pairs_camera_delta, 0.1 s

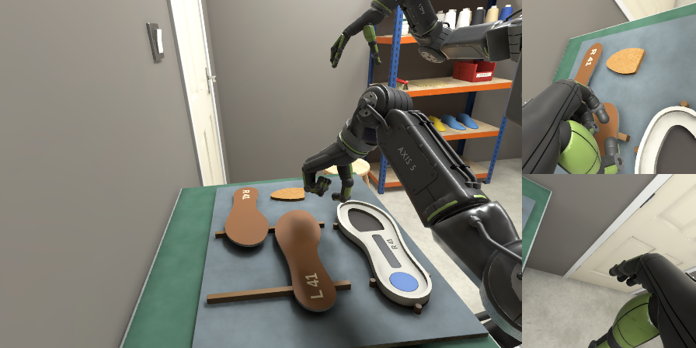R 271 -320 869, 8 90 42, -96 -5 29, 96, tips 15 -12 123, 21 106 124, 4 106 125, -13 107 122, -28 104 102. L 136 54 621, 5 93 36, 73 21 -65, 9, tips 17 -30 106, 18 -64 108, 7 -43 74, -10 -41 66, -21 -40 59. Base. Camera 394, -8 -90 -42

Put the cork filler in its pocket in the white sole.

R: rotation rx=-0.1 ry=+0.0 rz=+0.0 | L: position x=-29 y=-16 z=+42 rotation rx=+2.7 ry=+12.4 rz=+5.0 grip=+1 thumb thumb_x=+0 thumb_y=+0 thumb_z=+0 index index_x=+0 index_y=+0 index_z=+0 middle middle_x=+0 middle_y=+0 middle_z=+0 ring ring_x=+0 ring_y=+0 ring_z=+0 little little_x=+0 little_y=+0 little_z=+1 | base forward=+0 left=+0 turn_left=+0.0
